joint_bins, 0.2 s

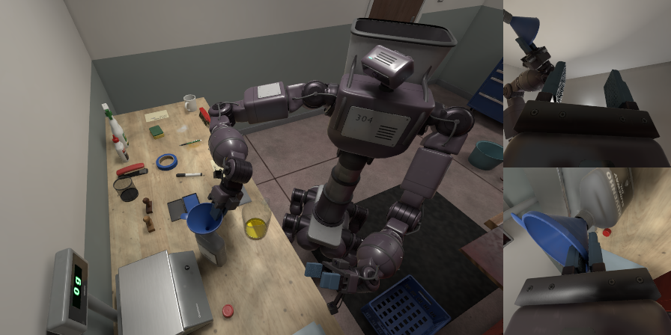R joints 37 71 -34 109 48 -84 -16, 596 -423 1174, 48 -26 -84, -68 48 -55, 9. L joints 34 0 -16 70 -53 40 28, 669 -79 1170, 39 -83 41, 47 56 69, 60. Torso joints 373. Camera 958 -173 1848, -65 -24 -72, -36 93 1

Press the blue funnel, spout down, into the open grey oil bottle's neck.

127 128 128 128 126 129 129 2 128 128 128 128 128 128 128 163 128
